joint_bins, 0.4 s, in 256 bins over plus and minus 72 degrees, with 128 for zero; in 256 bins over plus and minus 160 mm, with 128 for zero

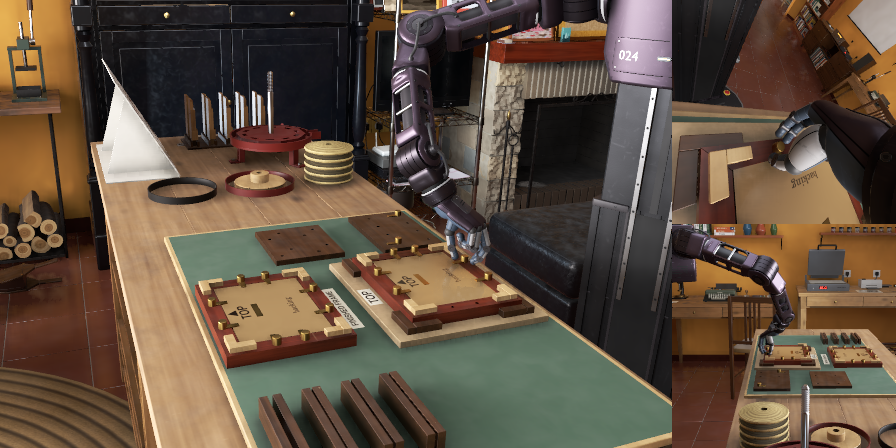R joints 70 47 -119 85 -51 42 76, 378 -173 57, 0 -1 -100, -37 93 0, 22, tips 12 22 104, 20 57 105, 5 57 105, -8 34 55, -18 33 50. Torso joints 852. Base. Camera 1423 482 568, -68 -64 -35, -69 72 2

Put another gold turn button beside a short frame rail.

133 131 127 134 126 129 132 69 128 128 128 128 128 128 128 128 128 128 128 128 128 128 128 128 128 128 128
